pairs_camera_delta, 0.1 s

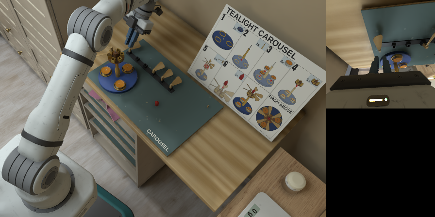R -133 -259 1159, -41 73 55, 69 64 -34, 11. Camera 938, 7 -52 -85

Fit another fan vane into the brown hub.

position x=-1 y=+3 z=+6 rotation rx=+0.7 ry=+0.0 rz=+0.1 grip=+4
